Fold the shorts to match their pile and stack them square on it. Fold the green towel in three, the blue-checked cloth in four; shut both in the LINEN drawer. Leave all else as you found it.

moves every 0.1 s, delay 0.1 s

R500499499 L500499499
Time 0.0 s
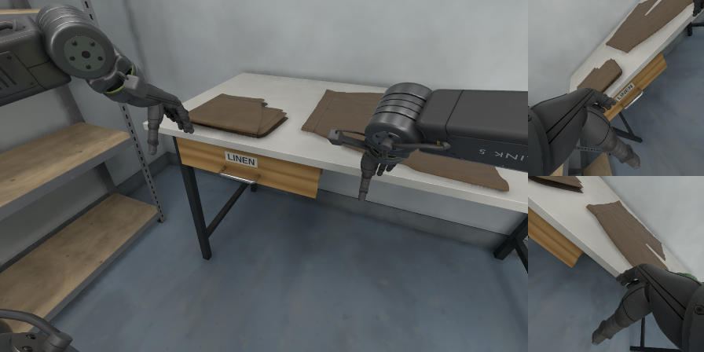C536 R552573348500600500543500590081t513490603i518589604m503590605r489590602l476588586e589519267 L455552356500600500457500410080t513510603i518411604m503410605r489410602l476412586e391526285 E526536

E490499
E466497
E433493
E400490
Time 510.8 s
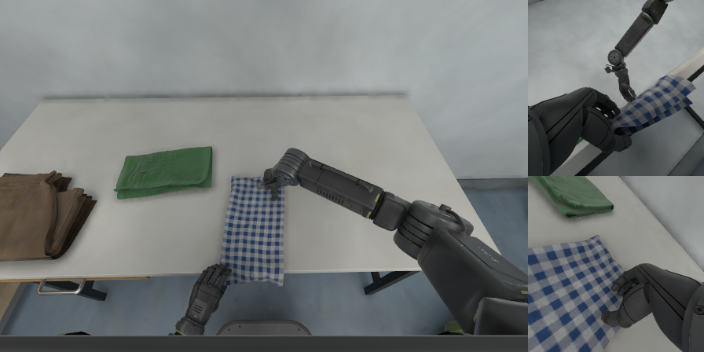C554 R505657350498598478468520593036t512515604i518563605m503564605r489564602l476566592e574599294 L475663287532564570480577439039t513486605i518435605m503435605r489434602l477433592e398606239 E500554

Rm500501501 L499497504t500495500m500505500r500504500l500503500
L499496501t500498500i500501500m500501500r500503500l500504500
L499496499t500491498i500505499m500504499r500504500l500504500
Rm501502501 L499496498t501482496i500510498m500505499l500504500
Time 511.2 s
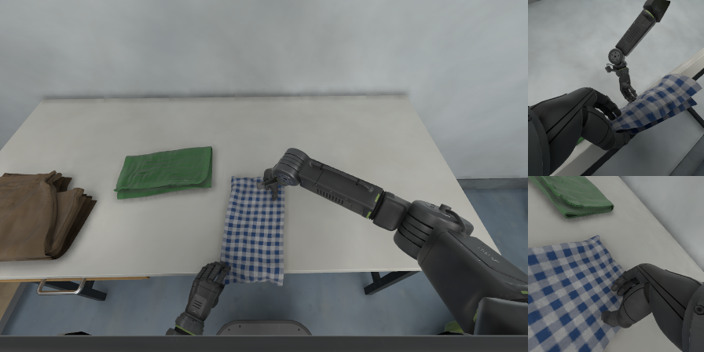C554 R505657350498598478468520593036t512515604i518563605m503564605r489564602l476566592e574599294 L475662289532564570480576439030t513481604i518439605m503438605r489440602l477438592e397606240 E500554

L499496498t501481495i499511498m500506499
L500497498t501486495i499508498m500506499r500503500l500503500
L500498498t501492497i500506499m500506499r500505500l500505500
L500498498t500495498i500505499
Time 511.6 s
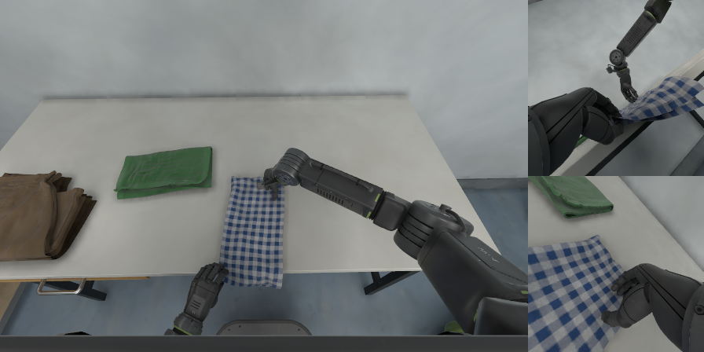C554 R505657350498598478468520593036t512515604i518563605m504564605r489564602l476566592e574599294 L474661288532564570480576439003t514462599i517449603m503444604r489445602l477443592e396605240 E500554

L499498498t500495499i500505499m500503500r500504500l500504500
Rm500501500 L499499497t500494498i500506498m500503499r500503500l500503500
L500499497t501493498m500504499
L500499496i500507498r500502500l500502500
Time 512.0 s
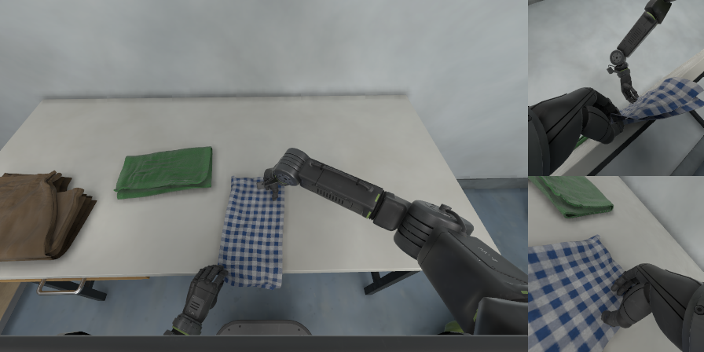C554 R505657350498598478468520593036t512515604i518563605m504564605r489564602l476566592e574599294 L474660288532564570480577439001t514462600i518450604m503447604r489450602l477448592e396605239 E500554

Rm499501501 Li500508498r500502500
L500500497t500493497m501504500l500502500
L500500497t500492496i499509497r500502500
Ll500502500
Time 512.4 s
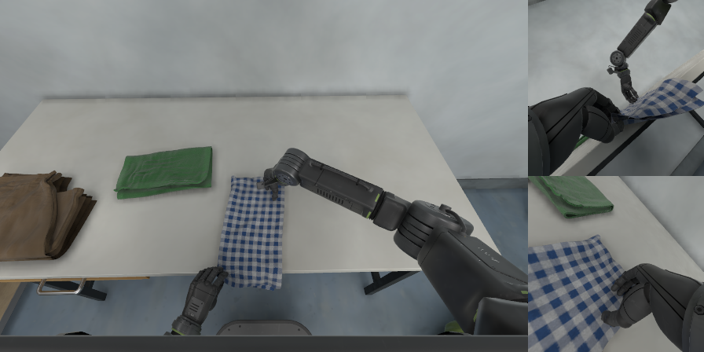C554 R505657350498598478468520593036t512515604i518563605m503564605r489564602l476566592e574599294 L474660287532564570480577439000t514462601i518450604m503449604r489452602l476450592e396604239 E500554

Rm500502500 Lt500491496i499509497m500504498
Lr500501500
L500500499m500504498
Lt501490496i500510497
hold
Lm500505499r500501500l500501500
hold
Lt500489495i499510496
Lm500505498r500501500l501501500
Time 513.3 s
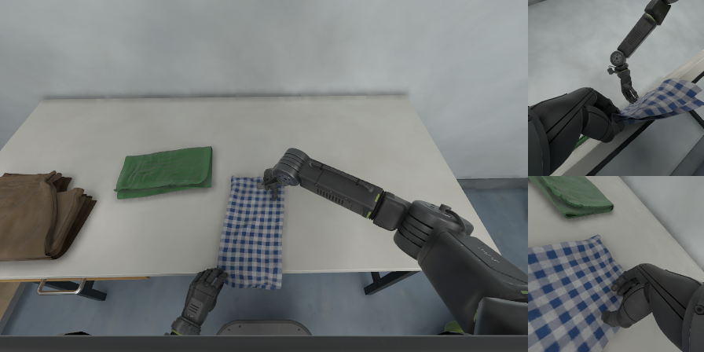C554 R505657350498598478468520593036t512515604i518563605m503564605r489564602l476566592e574599294 L474660287532564570480577439000t514462601i518450605m503449605r489454602l477452592e396604239 E500554

Rm501501501 L501499499i499511496
R500500500 L500497500
R500500501 L500495500
R499500503 L499494502
R500500504m500502501 L500494503
R500500505 L500494505
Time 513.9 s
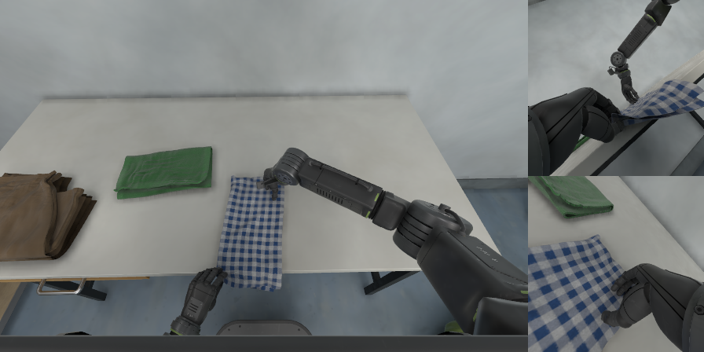C554 R505657350498598478468520592035t512515604i518563605m504563605r489564602l476566592e573599294 L474659287532564570480576439000t514462601i518450605m503450605r489455602l477453592e395604239 E500554

R500500506m499503501 L500496505
R500500506 L500497506
R500500506 L500498505
R500500504m499504501 L500498505
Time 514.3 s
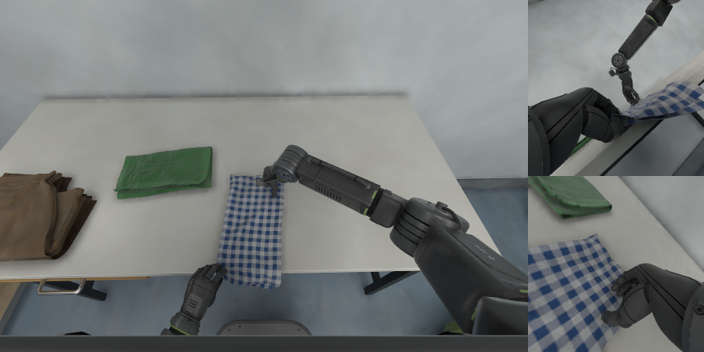C554 R504657353498598478468520592035t512515604i518563605m504562605r489564602l476566592e572598295 L473658289532564570480576439000t514462601i518450605m503450605r489455602l477453592e394603240 E500554

R501500503
R501500501
Rm500505501 L501500500
hold
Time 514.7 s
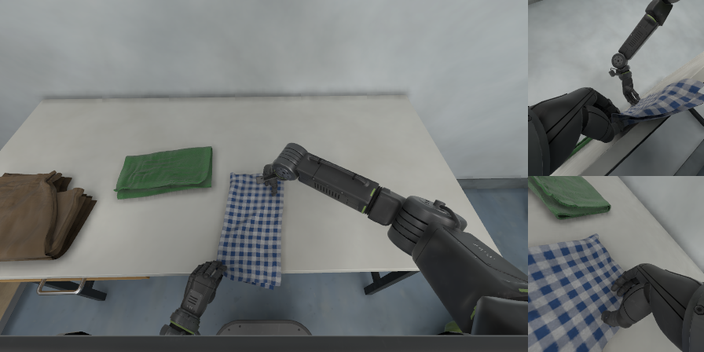C554 R504657354498598478468520592035t512515604i518563605m503563605r489564602l476566592e571598295 L473657290532564570480577439000t514462601i518450605m503450605r489455602l477453592e394603240 E500554

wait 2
R500492499
R501485497501500501500t500499500i500502500m500505500r500502500l500501500
R503479490505500504500
R505478480509501507500t500497500i500503500m500500499r500502500l501502500
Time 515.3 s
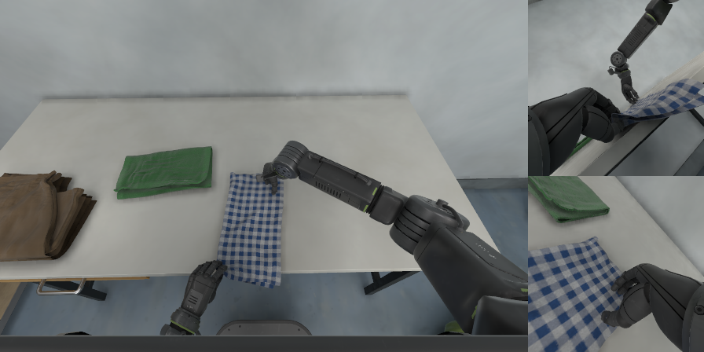C554 R504654354498598479468519593038t512515604i518564605m503568606r489565602l476567592e572597295 L473657290532564570480577439000t514462601i518450605m503450605r489455602l477453592e394603240 E500554

R507481467512502509500m500498500
R508485458513502510500i500502500m500499500r500502500l500502500
R508490453513502510500
R507493451514502509500t501498500i500502500m500501500r500502500l500502500
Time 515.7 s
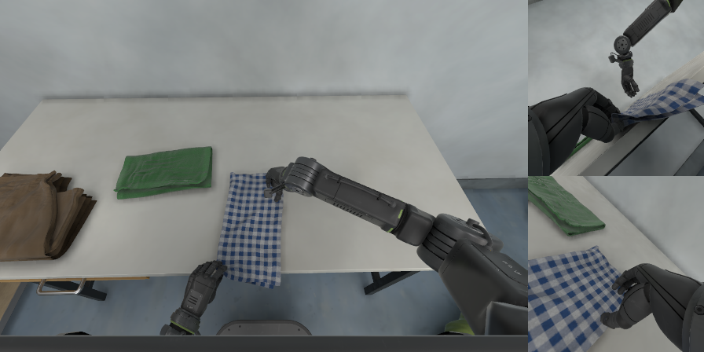C554 R506648343487599493469503595042t512512604i518567605m503567605r489567602l477569592e584600287 L473657290532564570480577439000t514462601i518450605m503450605r489455602l477453592e394603240 E500554

R505496449514502508500r500502500e527513457
R503498447514503507500t500497500i500502500m500502500r500502500l500502500e523513454
R502498444515503507500t500498500e519513451
R502499443515503507500t500498500i500502500m500502500r500502500l500502500
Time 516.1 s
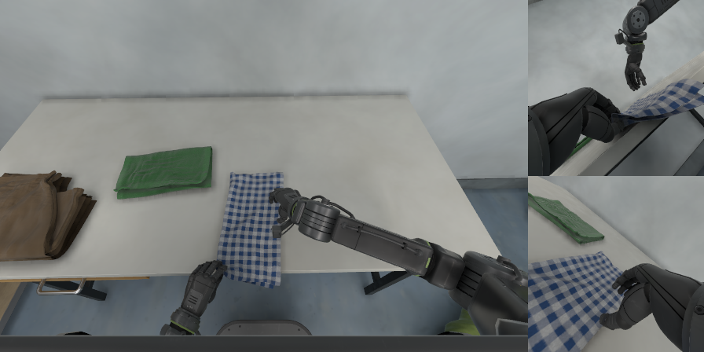C554 R508646327478597510472484595046t513510604i518569605m503568605r489569602l477571592e594605273 L473657290532564570480577439000t514462601i518450605m503450605r489455602l477453592e394603240 E500554

R502500443515503506500l500501500
R501500445515503506500t500498500m500502500r500502500l500501500
R500501449515503505500t500499500
R499502452516502504500t500499500i500501500e503504451
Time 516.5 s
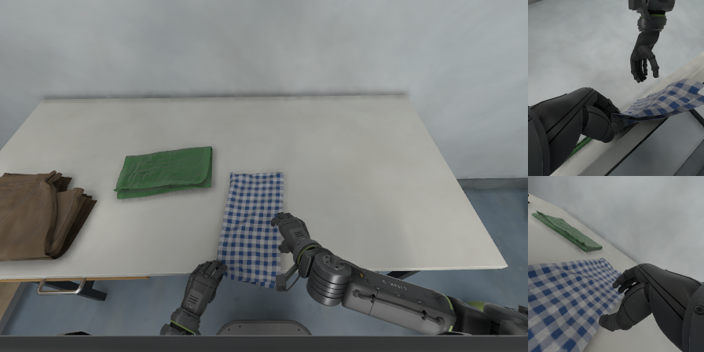C554 R509646308471591528478465591049t513508604i518570605m503570605r489571602l477573592e599609254 L473657291532564570480577439000t514462601i518450605m503450605r489455602l477453592e394603241 E500554

R498503453516502503500e500503455
R497505454516502502500e497502458
R497508455517502502500e494502462
R496510457517502501500t500499500r500501500l500501500e491502468
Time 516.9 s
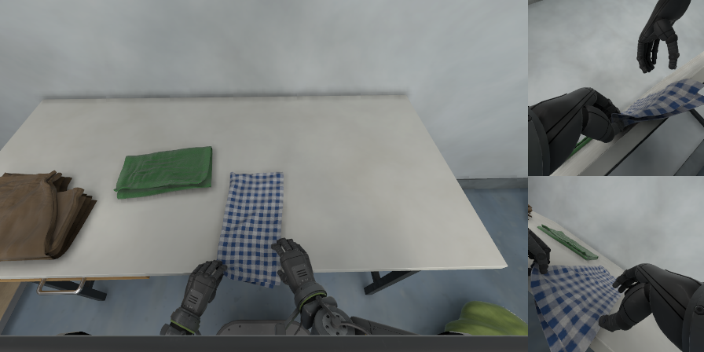C554 R509646295469584544482449584050t513508604i518571605m503571605r489571602l477573592e599610238 L473657291532564570480577439000t514462601i518450605m503450605r489455602l477453592e394603241 E500554

R496512463517502501500
R495514470516502501500
R495518479516502501500
R495522488515502500500
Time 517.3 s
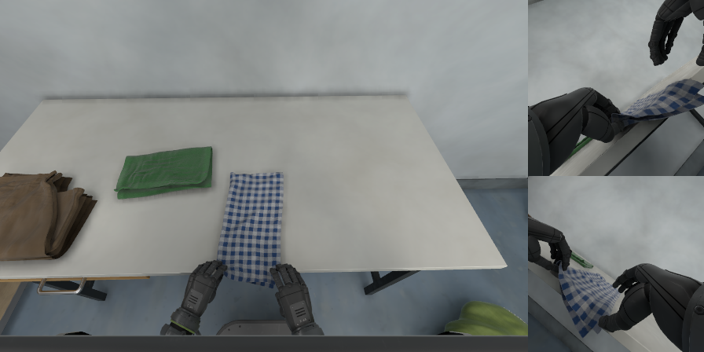C554 R507651282470572563485431571051t512507604i518571605m503571605r489572602l476574592e596612228 L473657291532564570480577439000t514462601i518450605m503450605r489455602l477453592e394603241 E500554

R494528497514501500500
R493532502511501499500
R493531505509500499500
R495525506506500499500
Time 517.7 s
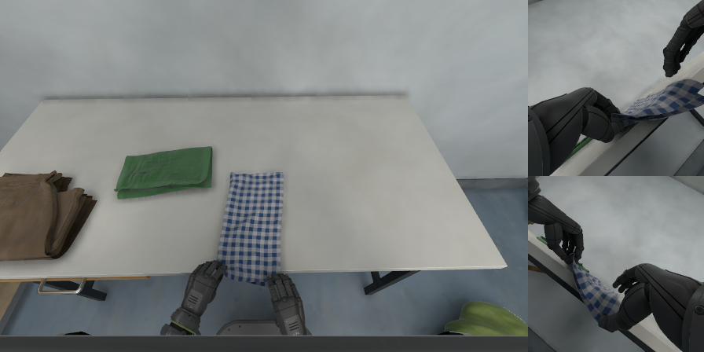C554 R505659280471561573486421560051t513507604i518571605m503571605r489572602l477574592e589616228 L473657291532564570480577439000t514462601i518450605m503450605r489455602l477453592e394603241 E500554

R497515504e487506500
hold
hold
hold
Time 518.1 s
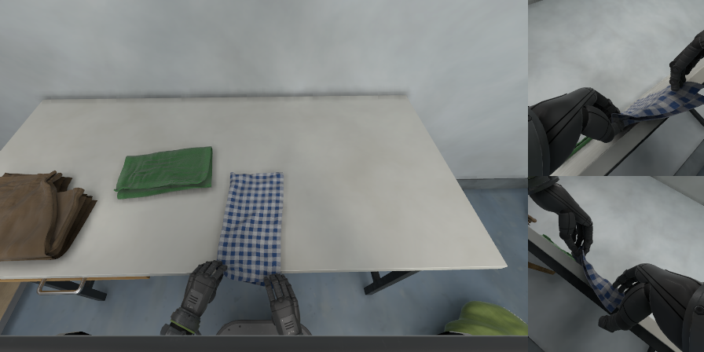C554 R504666282471557577486418556051t513507604i518571605m503571605r489572602l477574592e583619229 L473657291532564570480577439000t514462601i518450605m503450605r489455602l477453592e394603241 E500554

R501500500501500500500t500498500i500502500m500502500r500501500l500501500
R501501501502500501500i500503500m500503500r500502500l500502500
R500501502504501501500t500496500i500504500m500504500r500504500l500503499
R499501504505501502500t500498500r500502500e493503500
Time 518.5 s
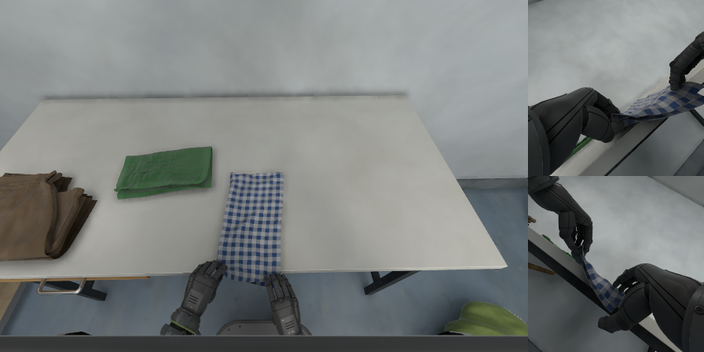C554 R504666282471556578486417554055t512506604i518573605m503573605r489573602l476576592e583619229 L473657291532564570480577439000t514462601i518450605m503450605r489455602l477453592e394603241 E500554

R499500508506501502500t500496500i500504500m500504500r500504500l500503499e492503499
R499500511505500502500e493503500
R499499518t500497500m500503500r500503500l500504498e495502504
R498498523t500501500m501500500r500499500l501500500
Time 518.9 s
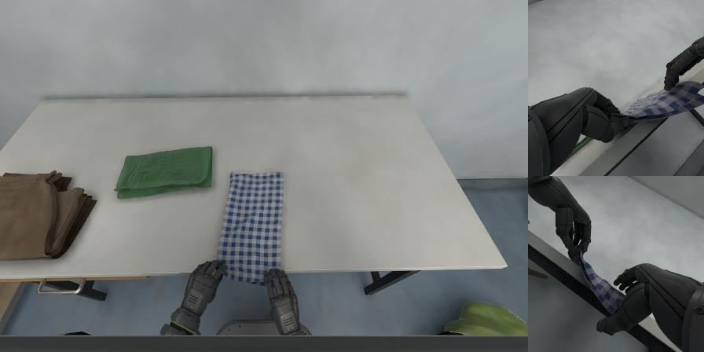C554 R504666285470550581489414549063t512502605i518577605m503577605r489578602l476578591e580620229 L473657291532564570480577439000t514462601i518450605m503450605r489455602l477453592e394603241 E500554

R498495522t500506500i499497500m500498500l500499500
R499494516t500502500i499498500m500498500l500498501
R500494508499500499500t500502500r500495500l500496501
R500495502499500499500t500508500i500496500m500497500r500494500l500496500
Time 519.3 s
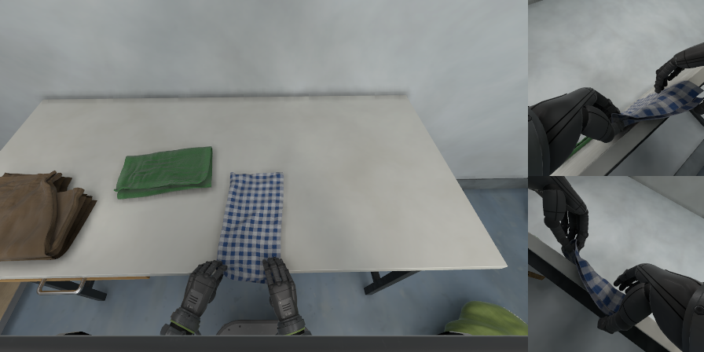C554 R503664292470550581489414549059t513505605i517576605m503576605r489576602l477575592e580621231 L473657291532564570480577439000t514462601i518450605m503450605r489455602l477453592e394603241 E500554

R500496499498500499500t500504500m500495500r500497500l500498500
R501496497t500504500i500496500m500495500r500495500l499497500
R501497497498500500500t500502500i500495500m500495500
R501497496498500500500i500499500m500499500r500495500l500497500
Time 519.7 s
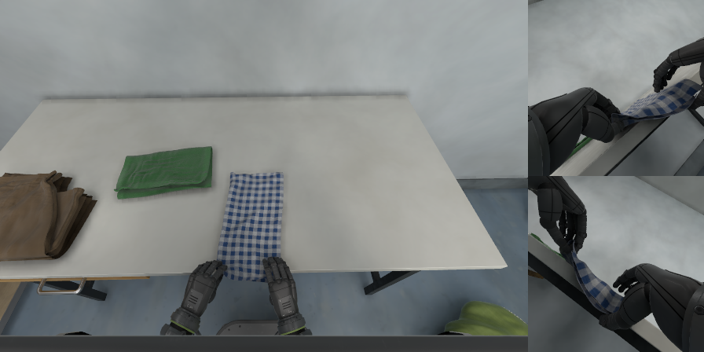C554 R503663292471552580488415551049t513510605i517571605m503571605r489570602l477571592e581620231 L473657291532564570480577439000t514462601i518450605m503450605r489455602l477453592e394603241 E500554

R500497496t500509499i500496500m500498500l500497500
R501497496498500499500t500503500i500496500m500495500r500496500l500497500
R501497497t500504500i500495500r500496500l500496500
R501497497498500499500t500503500i500495500m500495500r500494500l500496500
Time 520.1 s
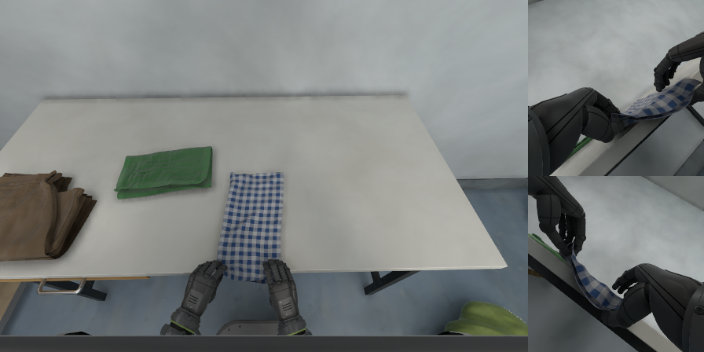C554 R503662291471554579487416553039t513515604i517566605m503567605r489565602l477567592e582620230 L473657291532564570480577439000t514462601i518450605m503450605r489455602l477453592e394603241 E500554

R500497497t500504500i500495500m500495500l500496500
R500497496498500500500t500504500i500495500m500495500r500494500l500496500
R500497496498500500500t500504500i500495500m500495500l500496500
R501497496498499500500t500504500i500494500m500495500r500495500l500496500
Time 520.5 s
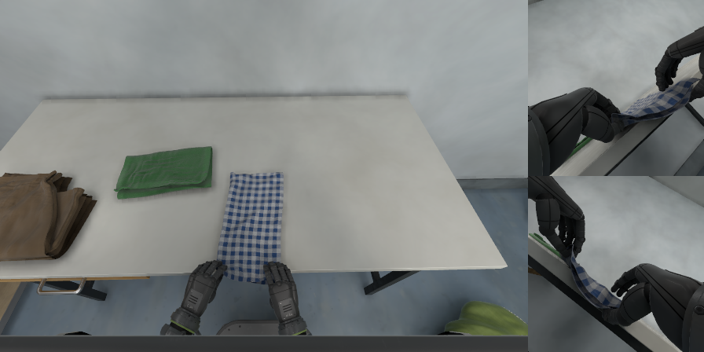C554 R503661290471556578487417555029t513519604i517560605m503561605r489558602l477562592e583619229 L473657291532564570480577439000t514462601i518450605m503450605r489455602l477453592e394603241 E500554

R501497496498499499500t500504500i500494500m500495500l500495500
R501498496t500504500i500494500m500495500r500495500l500495500
R501498497498500499500t500504500m500495500l500495500
R501499497t500504500i500495500m500495500r500495500l500494500
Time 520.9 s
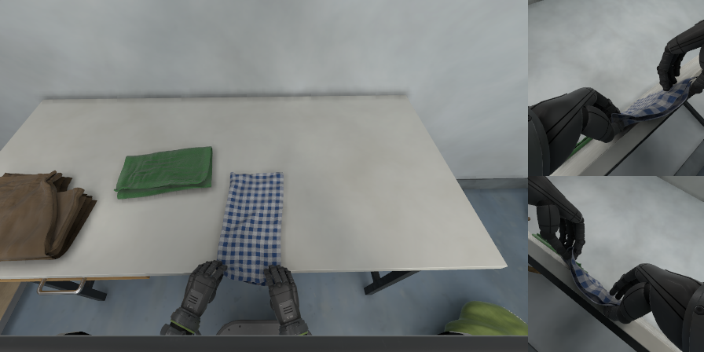C554 R503660289471558576485419556018t513524605i517553606m503555605r489553603l477556592e584618228 L473657291532564570480577439000t514462601i518450605m503450605r489455602l477453592e394603241 E500554

R501499497498500500500t500505500m500495500
R500500497498500500500t500505500i500495500m500494500r500496500l500496500
Rt500505500
R501499499498500499500t500505498i500496499m500498499r500494500l500494500
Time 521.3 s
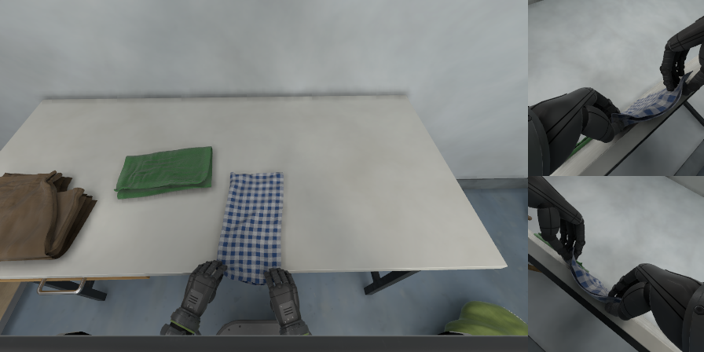C554 R503660288472560575485420558007t513529605i517548606m503548606r489548603l476550592e585618227 L473657291532564570480577439000t514462601i518450605m503450605r489455602l477453592e394603241 E500554

R501499499t501513495i500492497m500496498r500493500l500493500
Rt502519492i500488495m500494497
Rt502518493
hold
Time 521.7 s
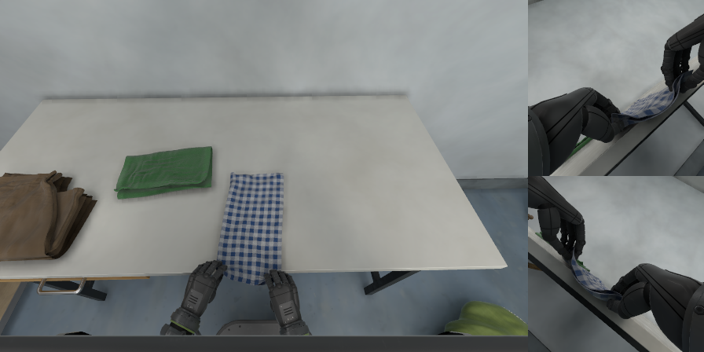C554 R503660287472561574484421559000t513534603i519545605m503545605r489542603l476543592e585618226 L473657291532564570480577439000t514462601i518450605m503450605r489455602l477453592e394603241 E500554

hold
Rm501495498r500499500l501499500
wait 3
R501495501498500500500 L500495501
R501489503497500500500 L500491503499500500500
R502481506495500500500 L501485507497500500500
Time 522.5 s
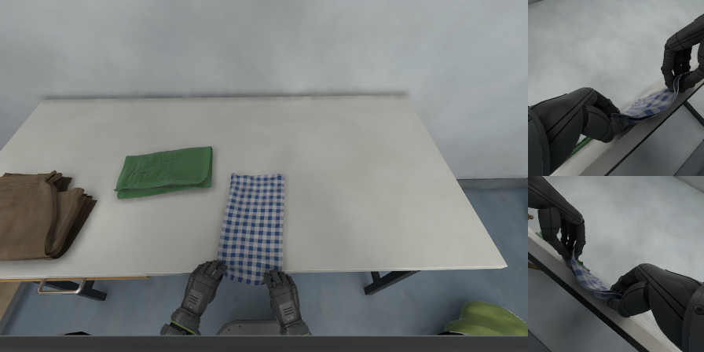C554 R503660287472562574484421560000t514536603i519546605m503545605r489540603l477542592e586618226 L473657291532564570480577439000t514462601i518450605m503450605r489455602l477453592e394603241 E500554

R503476509493500500500 L501481511495500500500
R502473513491499499500 L501478515493500501500
R502474516489499499500 L501477517490501502500
R502474519488499499500i497488495 L501476519489501502500
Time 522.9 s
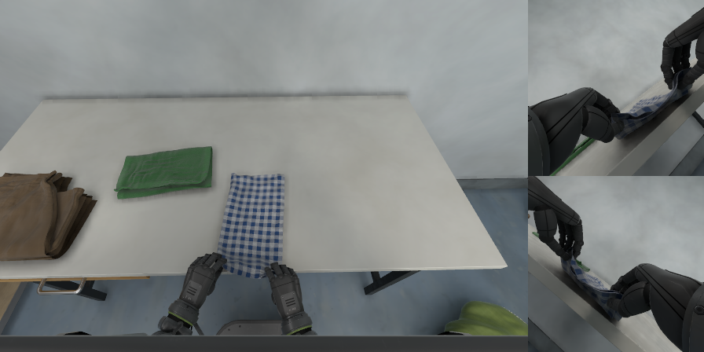C554 R504653290472568568484427566000t514536603i520546605m504545605r489540603l477542592e589616225 L473651294532568566480573435000t514462601i518451605m503451605r489455602l477453592e391600242 E500554

R502475522488499499500 L501476521488501502500r500501500
R502476524488499499500 L501477522488502502500m500504498
R501478525488498499500t502516493 L501478523488502502500
R501480525487498500500 L502479524488502502500
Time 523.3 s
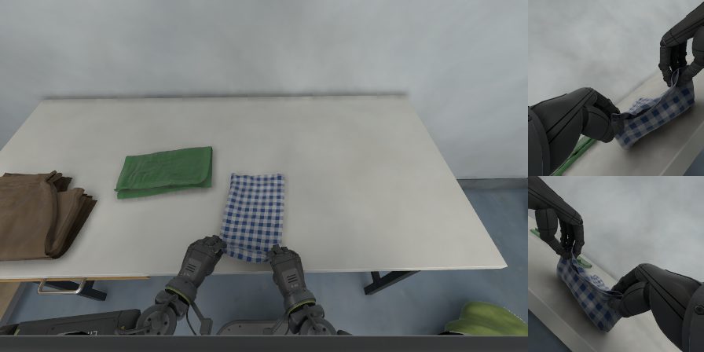C554 R505644298473577557482438576000t513536603i517546605m503544604r489540603l477542592e591615227 L473644301531577555477562425000t514463601i518451605m503451604r489455602l477453592e387594245 E500554

R502480526487498499500 L502480524487501502500
R502481526487499498500 L502481525487501503500
R502481526486498497500l500499500 L502482525487502504500e498485529
R501481527486498497500 L502482525487502505500
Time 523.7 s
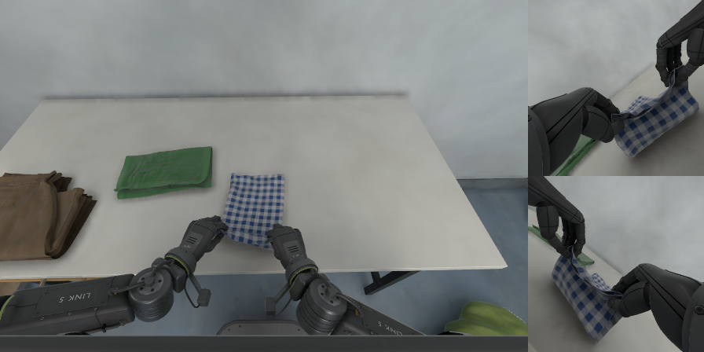C554 R505638306473586544479450584000t513536603i517546605m503545605r489540603l477542592e591616236 L474637309530586542475550417000t514463602i518451605m503451604r489456602l477453592e385590252 E500554

R501481527486498497500m500495498e497497549 L501482526486503505500t501488495
R501482528486498496500r500499500e495495549 L502482526486503505500
R502484528486497496500 L502484527486502505500l500501500
R502486528485497496500 L502486526486502505500m501504499
